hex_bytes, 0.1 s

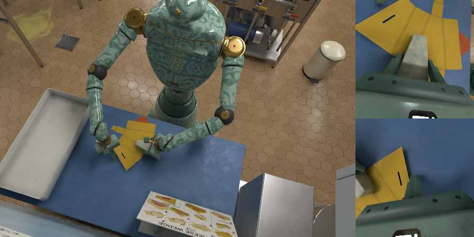R -246 1262 379, 26 89 -37, -82 1 -57, 0. L -77 1268 444, -54 82 19, 33 0 95, 65. Base. Camera 1292, 6 90 44, 100 -7 0

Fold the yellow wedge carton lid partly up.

7F77FA80B800800800FFF8008008008008008007B5800800800
